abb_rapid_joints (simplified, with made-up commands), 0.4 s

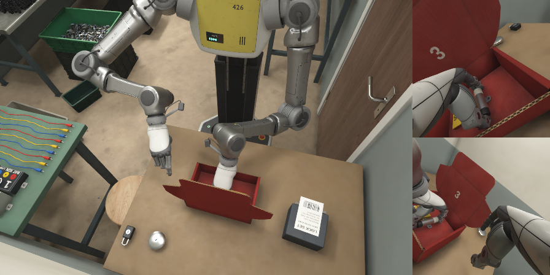R joints 47 51 -68 128 14 -67 71, 594 -91 1014, 23 9 -97, 90 37 25, 40, tips 12 12 134, 16 89 135, 7 47 80, -11 44 71. L joints 21 14 -40 107 -2 -87 47, 593 88 871, -1 0 -100, -100 0 1, 66, tips 13 -14 134, 26 -97 138, 7 -95 135, -11 -47 60. Torso joints 811. Base. Camera 925 203 1808, -49 -21 -84, -28 96 -7
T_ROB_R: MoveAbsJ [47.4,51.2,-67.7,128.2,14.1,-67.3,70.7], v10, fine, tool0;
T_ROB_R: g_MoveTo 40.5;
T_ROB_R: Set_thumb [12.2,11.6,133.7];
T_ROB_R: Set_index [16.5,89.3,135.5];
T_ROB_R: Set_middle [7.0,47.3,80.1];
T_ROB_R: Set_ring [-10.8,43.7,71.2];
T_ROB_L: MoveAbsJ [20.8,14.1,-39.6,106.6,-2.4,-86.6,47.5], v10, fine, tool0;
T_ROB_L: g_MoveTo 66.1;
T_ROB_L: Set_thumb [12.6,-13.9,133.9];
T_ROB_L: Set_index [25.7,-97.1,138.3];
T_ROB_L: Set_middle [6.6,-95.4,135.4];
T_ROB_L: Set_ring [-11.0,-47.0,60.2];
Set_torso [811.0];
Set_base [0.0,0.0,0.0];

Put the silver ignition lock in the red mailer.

T_ROB_R: g_MoveTo 40.4;
T_ROB_R: Set_thumb [12.9,11.8,133.7];
T_ROB_R: Set_index [16.5,89.4,135.5];
T_ROB_R: Set_middle [6.7,47.3,79.8];
T_ROB_R: Set_ring [-10.8,43.7,71.4];
T_ROB_L: MoveAbsJ [20.8,14.0,-39.7,106.6,-2.5,-86.6,47.5], v10, fine, tool0;
T_ROB_L: g_MoveTo 67.9;
T_ROB_L: Set_thumb [12.6,-12.9,133.9];
T_ROB_L: Set_index [25.4,-97.7,138.2];
T_ROB_L: Set_middle [6.6,-96.5,135.4];
T_ROB_L: Set_ring [-11.0,-47.1,60.2];
Set_base [0.1,0.0,0.0];
